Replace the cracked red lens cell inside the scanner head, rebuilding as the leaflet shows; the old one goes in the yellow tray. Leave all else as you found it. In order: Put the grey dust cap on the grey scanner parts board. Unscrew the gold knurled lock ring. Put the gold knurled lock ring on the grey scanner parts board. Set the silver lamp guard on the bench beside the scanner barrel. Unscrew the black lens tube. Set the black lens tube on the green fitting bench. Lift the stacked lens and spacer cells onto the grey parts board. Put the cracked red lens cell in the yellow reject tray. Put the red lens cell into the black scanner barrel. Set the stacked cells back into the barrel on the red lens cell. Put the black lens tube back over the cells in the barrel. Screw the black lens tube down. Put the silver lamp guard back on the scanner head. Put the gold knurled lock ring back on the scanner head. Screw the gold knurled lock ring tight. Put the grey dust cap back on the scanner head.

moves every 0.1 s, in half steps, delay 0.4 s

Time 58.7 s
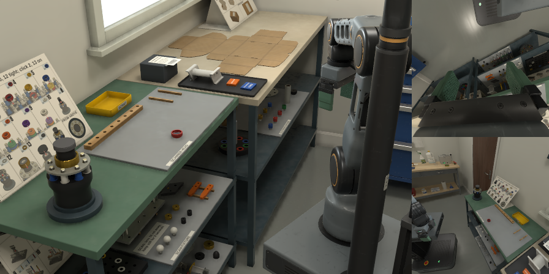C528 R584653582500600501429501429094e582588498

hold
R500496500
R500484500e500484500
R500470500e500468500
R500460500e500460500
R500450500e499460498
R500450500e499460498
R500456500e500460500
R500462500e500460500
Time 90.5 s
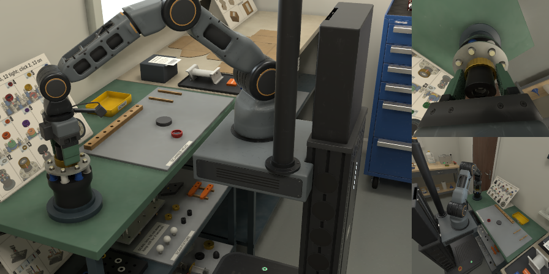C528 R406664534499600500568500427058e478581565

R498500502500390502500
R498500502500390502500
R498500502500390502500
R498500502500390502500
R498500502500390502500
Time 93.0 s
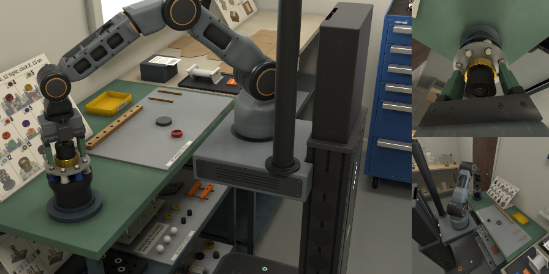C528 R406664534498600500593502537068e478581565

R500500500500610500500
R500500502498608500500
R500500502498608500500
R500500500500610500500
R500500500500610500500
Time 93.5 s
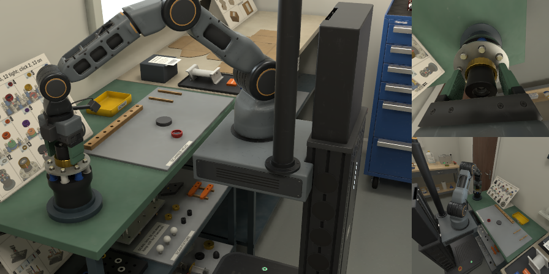C528 R406664534499600500578501438068e478581565

R500500500500608500500
R500498500500608500500
R500500500498610500500
R500500500498610500500
R500500500500608500500
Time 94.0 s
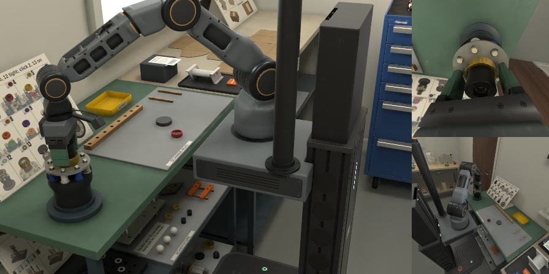C528 R406664534499600500486500401068e478581565

R500500500500608500500
R502500500500610500500
R500500502500610500500
R500500500500608500500
R500500500500608500500
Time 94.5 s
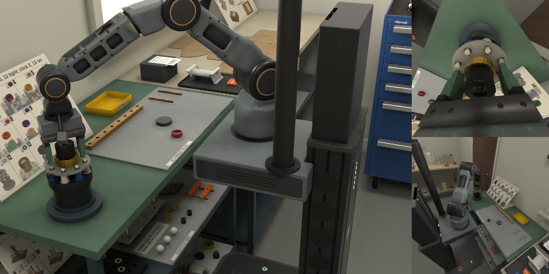C528 R406664534499600500407499462068e478581565

R500500500500602500500
R500500500500562500500
R500500500500522500500
hold
R500498500500498502476
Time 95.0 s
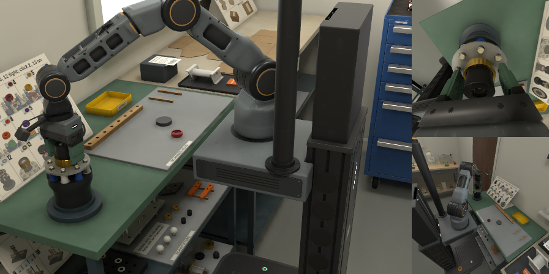C528 R406664534499600500421499561068e478581565

hold
R502500500500500500500
hold
hold
R498500502
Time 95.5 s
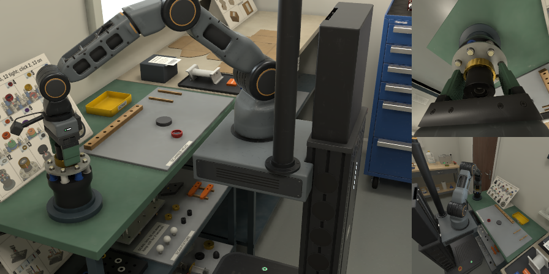C528 R406664534499600500441499581068e478581565

hold
hold
R498500502500454500500
R498500502500406500500
R498500502500390500500
R498500502500390500500
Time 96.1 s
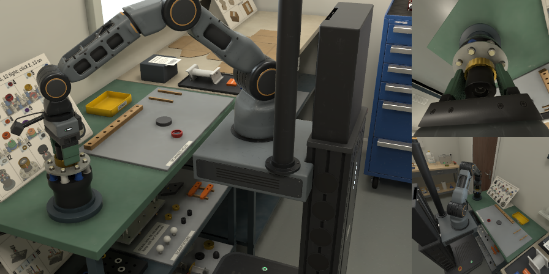C528 R406664534499600500441499581058e478581565

R498500502500390500500
R498500502500390500500
R498500502502390500500
R498500502502390500500
R498500502500390500500
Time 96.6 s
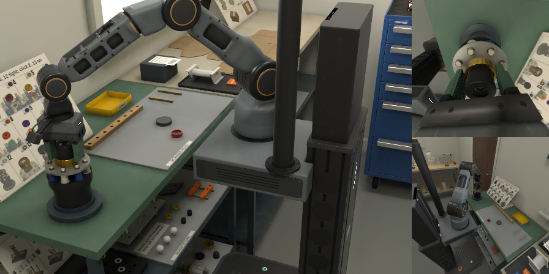C528 R406664534499600500400499508058e478581565

R498500502500390500500
R498500502502390500500
R498500502502388500500
R498500502502388500500
R498500502502390500500
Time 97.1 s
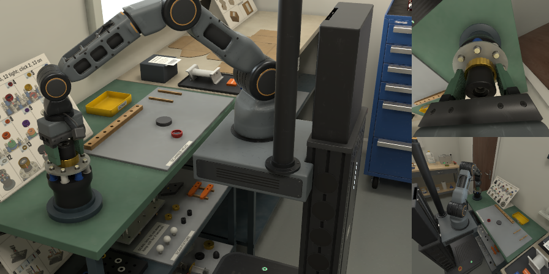C528 R406664534499600500443499418058e478581565

R498500502502390502500
R498500502500390502500
R498500502502390502500
R498500502502390502500
R498500502502390502500
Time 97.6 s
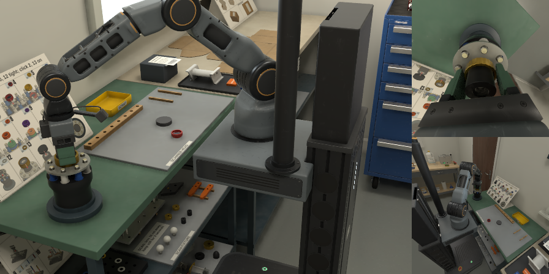C528 R406664534499600500542500409058e478581565

R498500502500390502500
R498500502500390502500
R498500502500392502500
R498500502500392502500
R498500502500390502500
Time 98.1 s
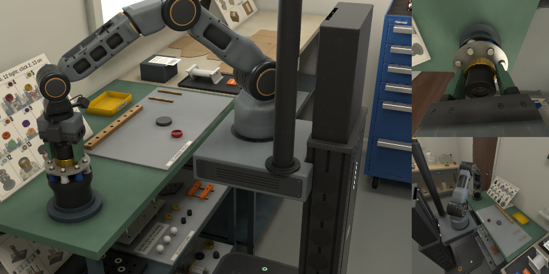C528 R406664534499600500600501492058e478581565

R498500502500390502500
R498500502500390502500
R498500502500390500500
R498500502500398500510
R498500502500438500500
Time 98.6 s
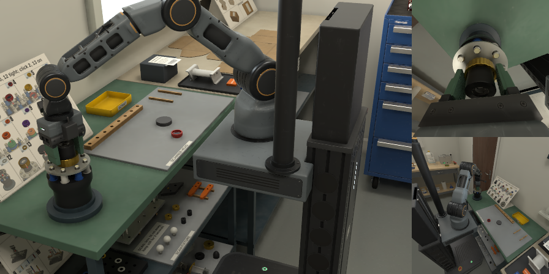C528 R406664534499600500557500582058e478581565

hold
R500500502500498500500
R500500500500508500500
R500500500500546500500
R500500500500588500500
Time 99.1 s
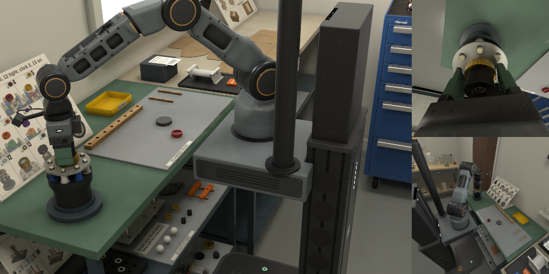C528 R406664534499600500481500598067e478581565

R500498500500606502500
R500498500500608502500
R502500500498608500500
R500500500498610500500
R500500500500610500500
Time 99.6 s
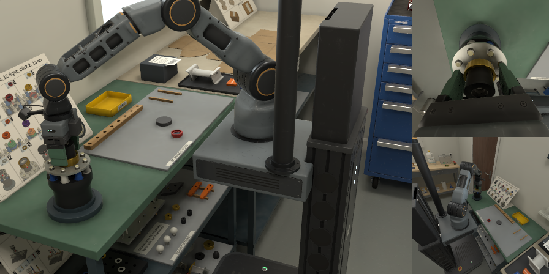C528 R406664535499600500526500597068e478581565

R500500500500608500500
R500500500500608500500
R500500500500602500500
R500500500500562500500
R500500500500522500500
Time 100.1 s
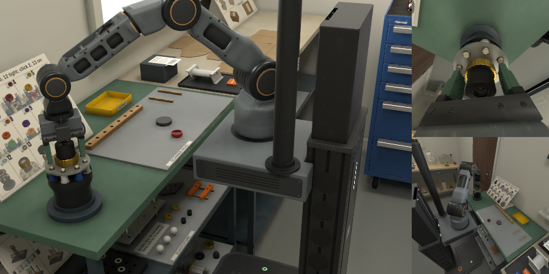C528 R406664534499600500596501527068e478581565

hold
R500500500500500500476
hold
hold
hold
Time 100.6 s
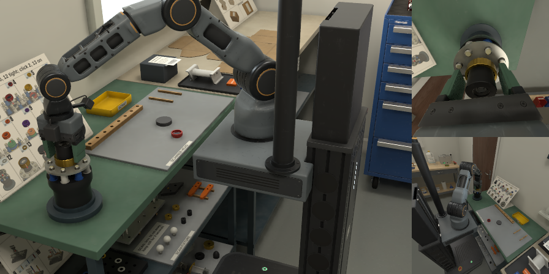C528 R406664534499600500595501468068e478581565

hold
hold
hold
hold
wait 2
R498498500500452500500
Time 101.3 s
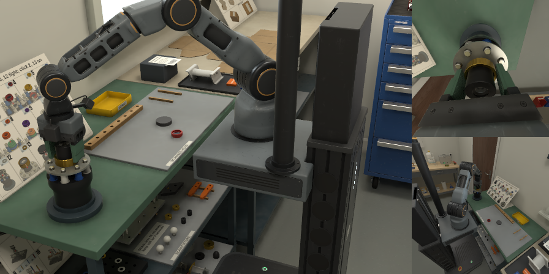C528 R406664534499600500595501468058e478581565

R498498500500406500500
R498498500500392500500
R498496502500390500500
R498496502500390500500
R498496502500390500500
R498496502500390500500
R498494502500390500500
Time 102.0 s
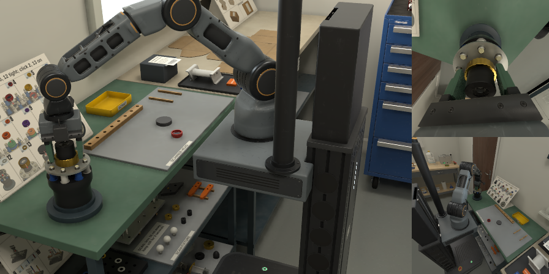C528 R406664534499600500595501532058e478581565

R498494502502390500500
R500494502502398500500
R500494502500436500500
R500498502500478500500
R500498500
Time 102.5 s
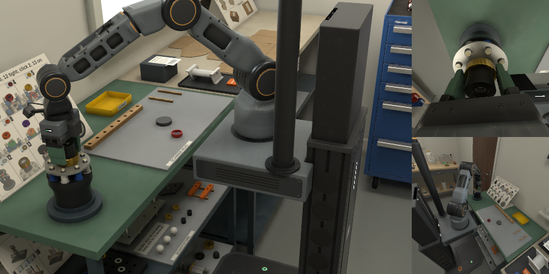C528 R406664534499600500520501598058e478581565

hold
R500494500
R500472500
R500446500
R500430500
R502430502
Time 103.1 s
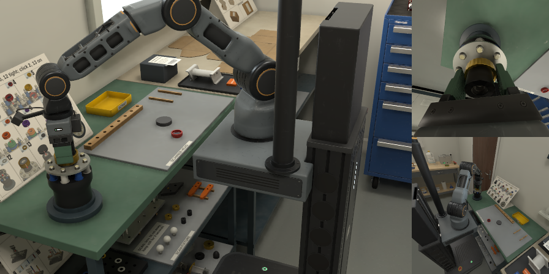C528 R406663534499600500481500598058e478581565

R507434513500506500500
R512440530500512500500
R520458553500516500500
R530478574500520500500
R535494587500524500500
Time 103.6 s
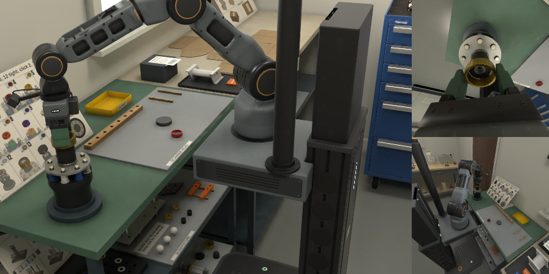C528 R406649534499600500482500598058e482577567

R538508593500526498500
R538518593500528498500
R536524591502528500500
R535530589502528500500
R535534587500530500500
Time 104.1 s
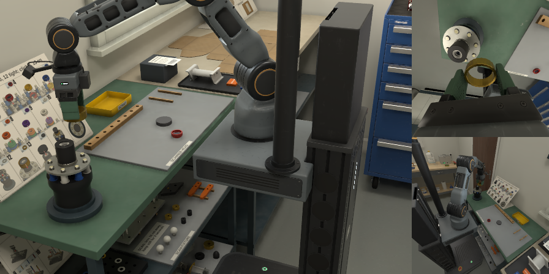C528 R413640550498600500498500600058e491568575

R535538587500532500500
R535540585502532500500
R534542583502530498500
R534546583500530498500
R532548581500530500500
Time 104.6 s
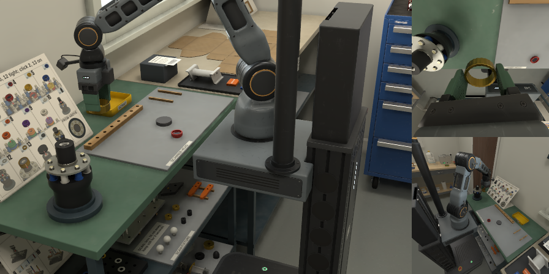C528 R422647576499600500526501597058e500563585

R531552580502530500500
R531556578502530500500
R529558576500528500500
R528564572500526500500
R527570566502526500500
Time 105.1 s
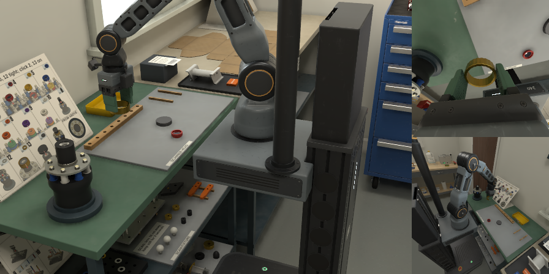C528 R432660599499600499553501585058e501562591

R521576559502524500500
R517582548500522500500
R512576528500516500500
R504564511502508500500
R500546502
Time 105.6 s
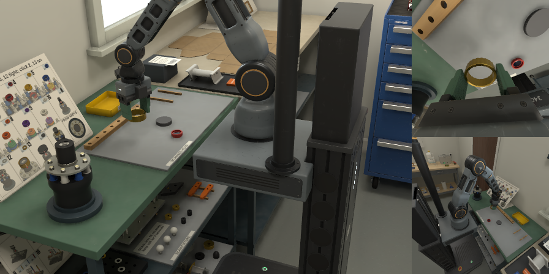C528 R440677619500600500574501568058e495566601

R500528500
hold
R500506500
hold
hold
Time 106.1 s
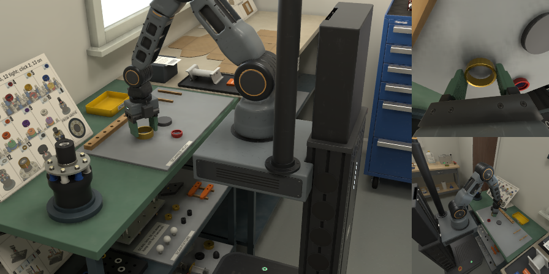C528 R442696626500600500582500558058e484575608

R500504500
R500502500500500500514
hold
hold
hold
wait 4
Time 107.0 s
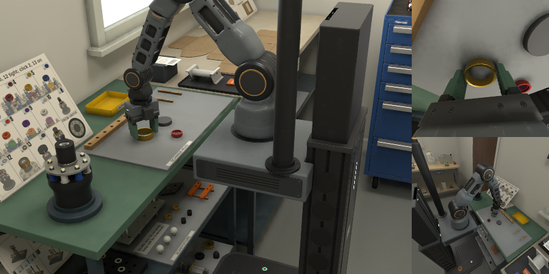C528 R442697627500600500582500558066e483575609

R500484500
R500464498500498498500
R504436489502482489500
R506414480506466480460
R509410462511458473460
R513420442515454471460
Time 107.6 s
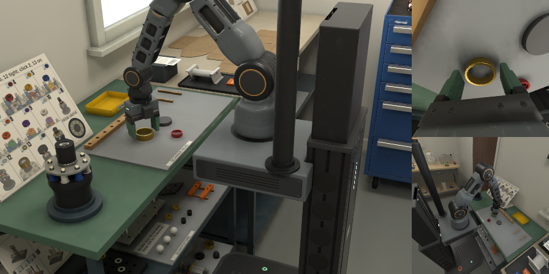C528 R442695627500600500581500558072e484575608

R515436428519452470500
R515448420525450471500
R512458414530446474460
R509466411534444477465
R509474411539444482500
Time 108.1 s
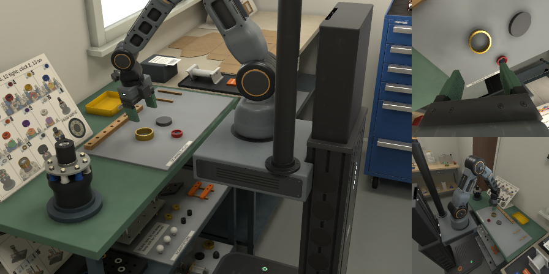C528 R445673616518597514555478581067e494566598

R505480409542444488500
R501486408544444494500
R498488407543442500500
R496492405544442506500
R491494402543440514500
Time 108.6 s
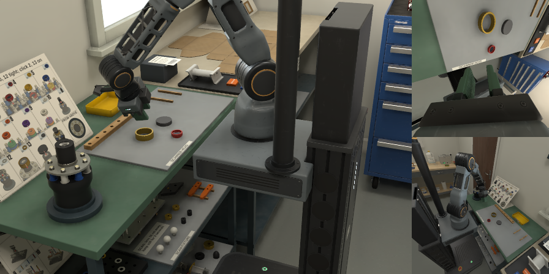C528 R448663592519581555503443582022e497564581

R487496399538440519500
R487498399533440524500
R482502397530440529500
R478504394526442530500
R472506395520444531500
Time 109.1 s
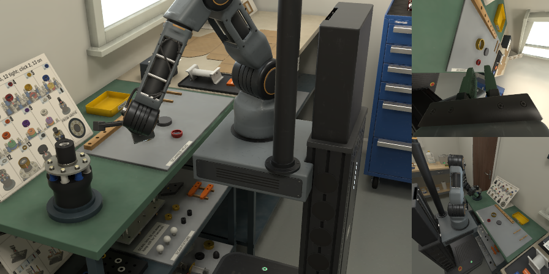C528 R447660564475550583472414543019e498569561

R465508401516444532500
R454510417512450528500
R444510441506460523500
R439504477503472516500
R444502505500482510500
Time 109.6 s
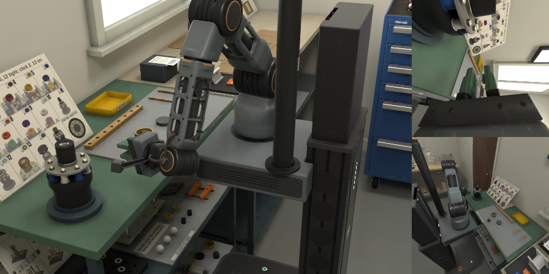C528 R441661535424516563485401507019e502579541

R466500513
R487500509500498500500
hold
hold
hold
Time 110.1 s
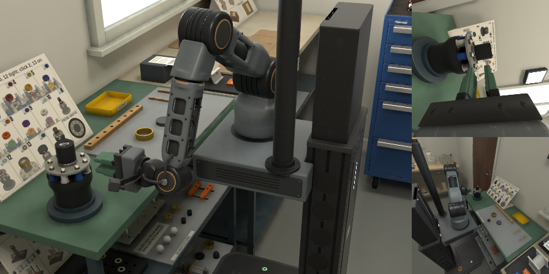C528 R428662525408499538502400500019e496587536

hold
R498500502
hold
hold
hold
R483520507
